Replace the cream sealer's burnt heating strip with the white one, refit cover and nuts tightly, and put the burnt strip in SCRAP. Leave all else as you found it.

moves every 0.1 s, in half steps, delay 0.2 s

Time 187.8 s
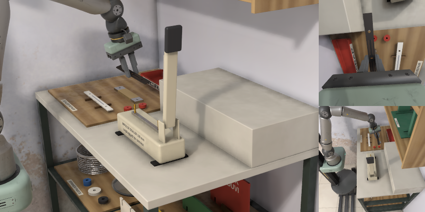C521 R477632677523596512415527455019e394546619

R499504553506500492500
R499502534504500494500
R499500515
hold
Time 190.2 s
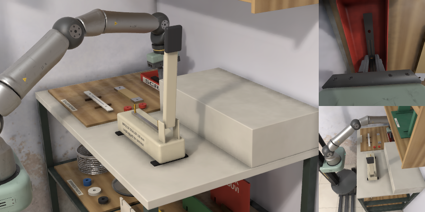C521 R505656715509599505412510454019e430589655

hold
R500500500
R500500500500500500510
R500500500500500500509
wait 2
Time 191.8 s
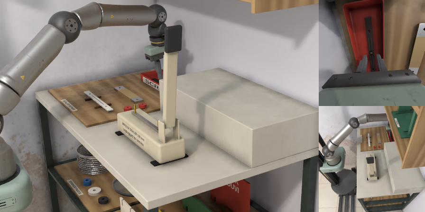C521 R502645713512599509412515455028e425579651

R425472464520498485500
R421482459517498488503
R416490456511500494500
R413498455
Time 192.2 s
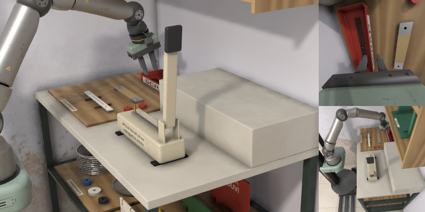C521 R489639707523595522415530457028e410561641

R412506451496500506500
R412510449489500512500
R412514449482500516500
R410516450476500523500
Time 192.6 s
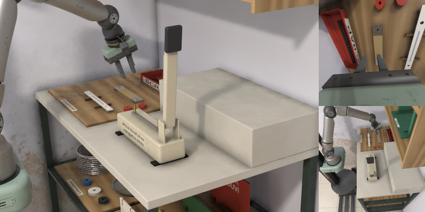C521 R470639696522595524415531458031e396549627

R419516453474500523503
R432514461475500521500
R451510472480500517500
R471508482487500511500
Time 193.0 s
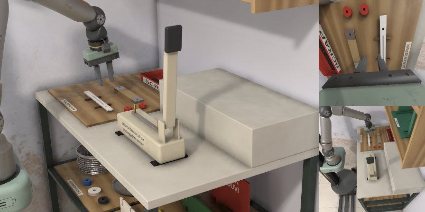C521 R449642685506600506411508454034e390546622

R487504492494500506500
R495502497
hold
R499500498
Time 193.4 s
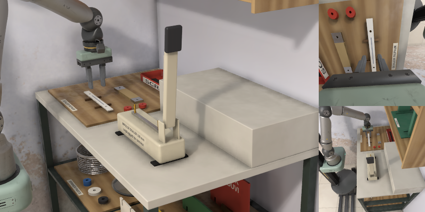C521 R445643683500600500411500454034e390546622

hold
R500500500
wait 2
R500506500
R500514500
R499524503
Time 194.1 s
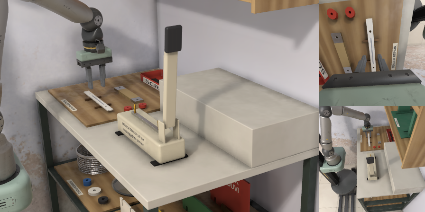C521 R445644683500600500411500454034e390546622

R499530503
R498536501
R498536501
R500530500
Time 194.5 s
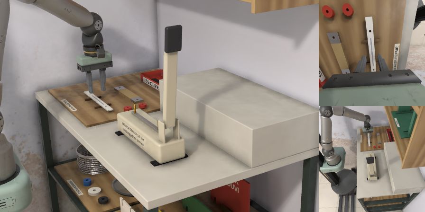C521 R445648683500600500411500454034e391547624

R500522500
R500516500
R500510500
hold
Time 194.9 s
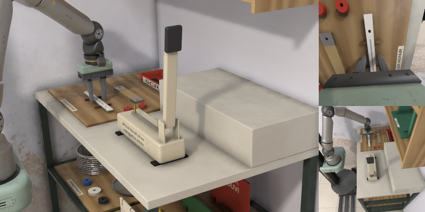C521 R445655683500600500411500454034e392548627

hold
R500500500500500500478
hold
hold
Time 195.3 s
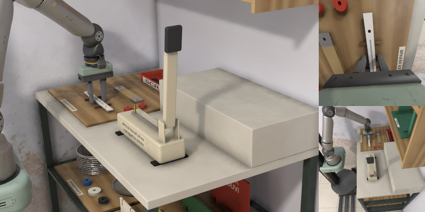C521 R445656683500600500411500454034e393548628

hold
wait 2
R500494500500500500490
R500486500
R503472495
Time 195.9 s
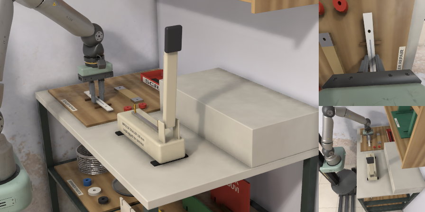C521 R445656683500600500411500454019e393548628

R506460487
R513448475
R521440461
R532440443
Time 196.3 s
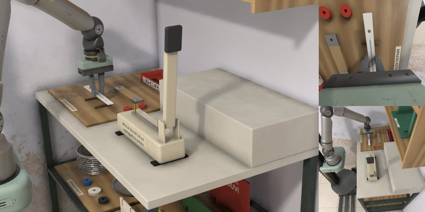C521 R446649681500600500411500454019e391547624

R538446430
R542454423
R546462417
R549470412
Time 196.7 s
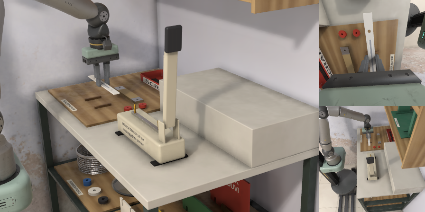C521 R453636668500600500411500454019e390543614

R548478410
R548488410
R548494410
R550496410
